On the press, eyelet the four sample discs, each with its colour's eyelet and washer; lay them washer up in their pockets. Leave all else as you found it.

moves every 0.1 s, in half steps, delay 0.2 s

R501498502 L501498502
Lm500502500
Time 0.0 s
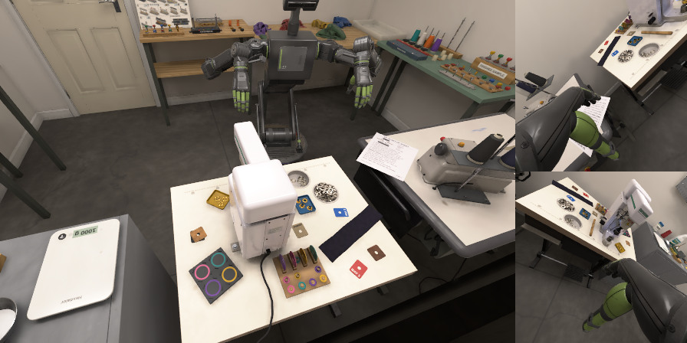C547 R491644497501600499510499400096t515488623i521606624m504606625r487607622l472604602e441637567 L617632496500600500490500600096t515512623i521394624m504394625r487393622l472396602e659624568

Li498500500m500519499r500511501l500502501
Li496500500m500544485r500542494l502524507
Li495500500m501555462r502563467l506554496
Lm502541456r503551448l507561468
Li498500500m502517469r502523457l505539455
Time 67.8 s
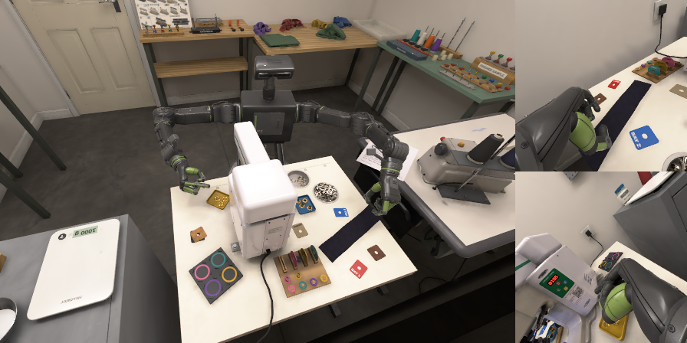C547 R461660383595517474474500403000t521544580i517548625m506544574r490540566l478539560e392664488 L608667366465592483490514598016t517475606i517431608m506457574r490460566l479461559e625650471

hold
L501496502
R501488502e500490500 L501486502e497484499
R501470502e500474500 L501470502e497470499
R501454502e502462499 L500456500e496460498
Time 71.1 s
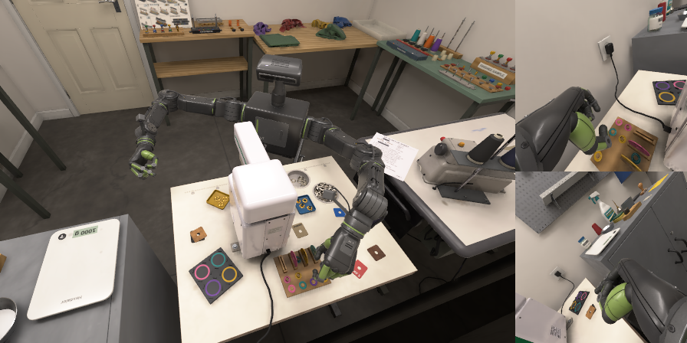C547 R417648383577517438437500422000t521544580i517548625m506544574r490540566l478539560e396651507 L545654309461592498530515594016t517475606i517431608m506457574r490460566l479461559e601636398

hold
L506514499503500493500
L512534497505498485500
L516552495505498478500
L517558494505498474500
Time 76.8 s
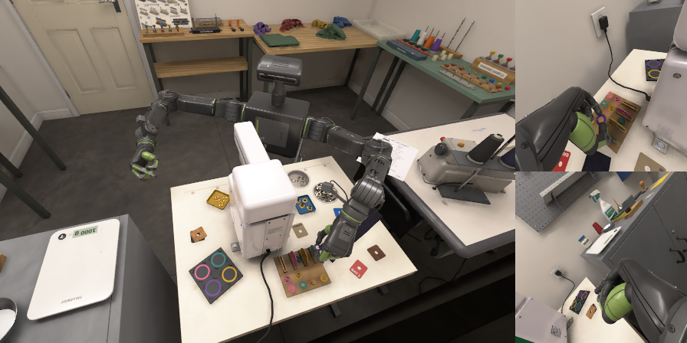C547 R419648381578517440439500421000t521544580i517548625m506544574r490540566l478539560e396651506 L552661325469594512526496596007t517470606i518439608m506457571r490459562l478460557e613635406

B464481565
Lt500498499i500502500m500500499 B462480569
B463480567
B466481562
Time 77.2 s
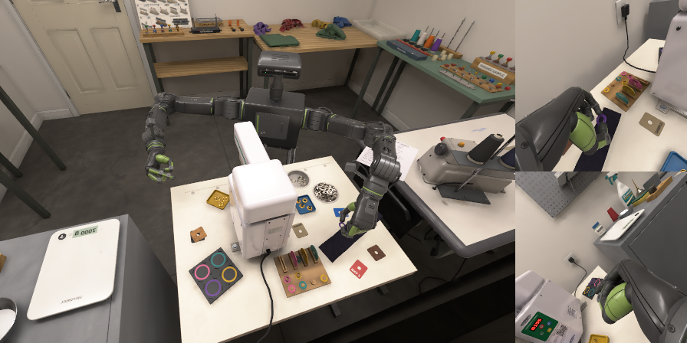C547 R437648380587517453453500412000t521544580i517548625m506544574r490540566l478539560e393651499 L578660346467594507510497599007t517470606i518439608m506457571r490459562l478460557e624635435

B471484553
B479489539
B487494524
hold
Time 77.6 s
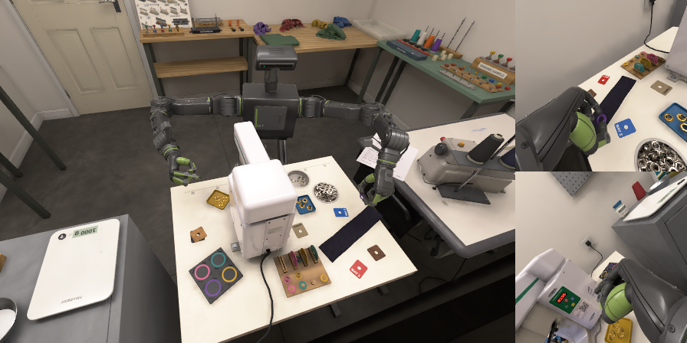C547 R457647382594517470470499405000t521544580i517548625m506544574r490540566l478539560e392651489 L601660375466594500491497600007t518469606i518439609m506457570r490459562l478460557e630635470

hold
hold
hold
hold
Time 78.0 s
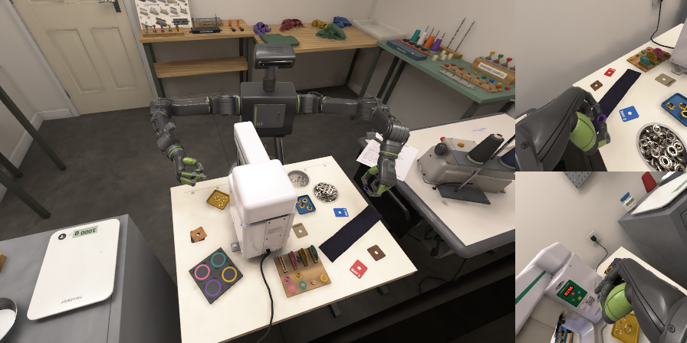C547 R461648382595517474474500403000t521544580i517548625m506544574r490540566l478539560e392651487 L606660381466594499487497599007t518469606i518439609m506457570r490459562l478460557e631635478

hold
R501504502e500506500 L501504502e500506500
R501520502e500522500 L501520502e500522500
R501536502e500538500 L501536502e500538500
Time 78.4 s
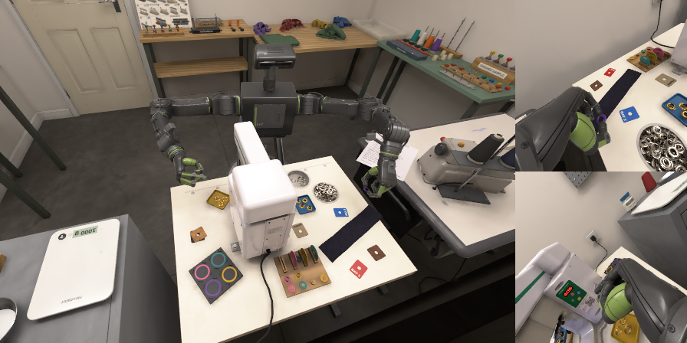C547 R461648382595517474474500403000t521544580i517548625m506544574r490540566l478539560e392651487 L606660381466594499487496599007t518469606i518439609m506457570r490459562l478460557e631635478

R499544503e500544500 L501544502e500544500
R499542503e500544500 L501542502e500544500
R501532502e500538500 L499532503e500538500
R501516502e502524499 L499518503e500524500
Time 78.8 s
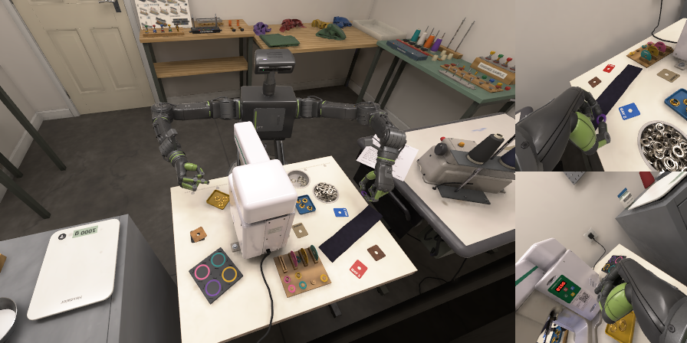C547 R461655382595517474474500403000t521544580i517548625m506544574r490540566l478539560e392658487 L606668381466594499487496599007t518469606i518439609m506457570r490459562l478460557e631642478

L501504502
hold
hold
hold
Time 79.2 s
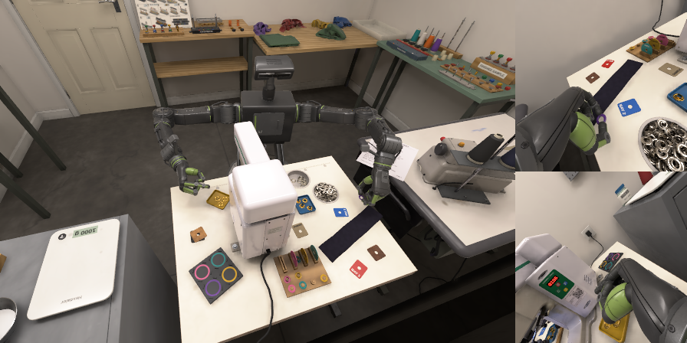C547 R461660382595517474474500403000t521544580i517548625m506544574r490540566l478539560e392664487 L606672381466594499487496599007t518469606i518439609m506457570r490459562l478460557e631647478

L498500504
L482498509499498503500
L462496514497498507500
L438494525496498512500
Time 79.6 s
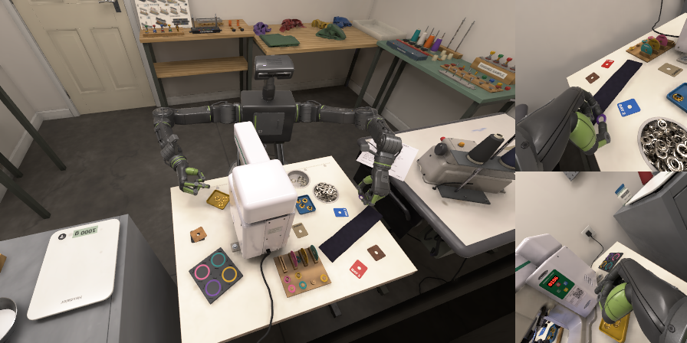C547 R461660382595517474474500403000t521544580i517548625m506544574r490540566l478539560e392664487 L606673381466594499487496599007t518469606i518439609m506457570r490459562l478460557e631647478

L417492533495496515500
L407492537495494515500t499500500i501503498e509490518
L405494536496494517500e503486512
L403494537496494517500e500488507
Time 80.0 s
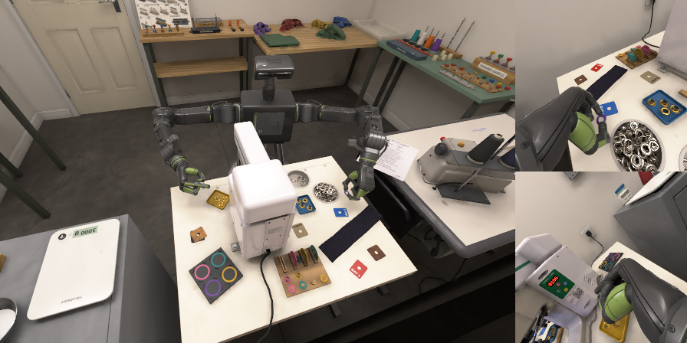C547 R461660382595517474474500403000t521544580i517548625m506544574r490540566l478539560e392664487 L590671386458591495485499599007t518469606i518439609m506457570r490459562l478460557e634647481

L402494535494496518500e497488502
L402494535494496518500e492486498
L403492537496494517500e487482494
L405494536496494517500e482482490
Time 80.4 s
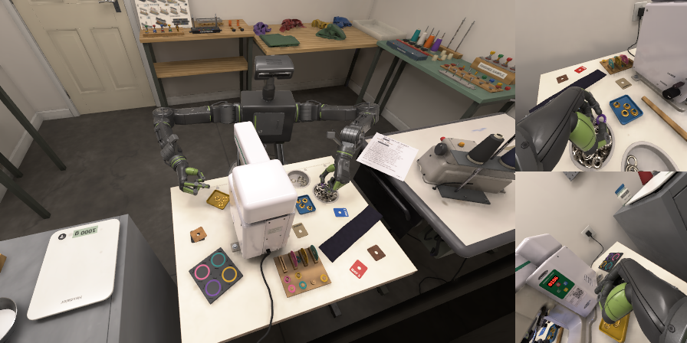C547 R461660382595517474474500403000t521544580i517548625m506544574r490540566l478539560e392664487 L568670393448585489481501598007t517470607i518439608m506457570r490459562l478460557e634644483

L403494537494494518500e477480486
L402494535494494518500e472480482
L404492534494496518500e465478477
L404494534497496518500
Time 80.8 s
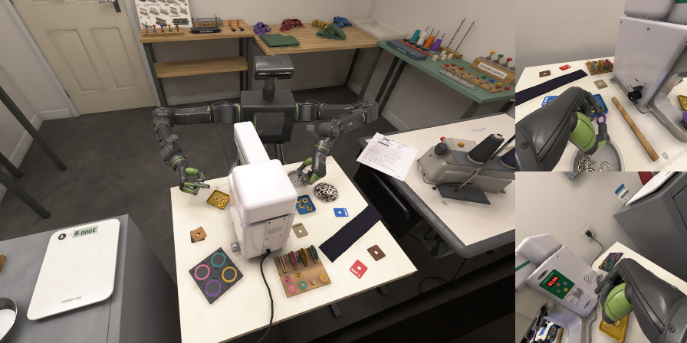C547 R461660382595517474474500403000t521544580i517548625m506544574r490540566l478539560e392664487 L546668400439577483476502597007t517470607i518439608m506457570r490459562l478460557e630640481

L405494536497494518500
L407496532496494517500t501499499i500502499
L410496526495496515500e441484466
L420498515495496510500
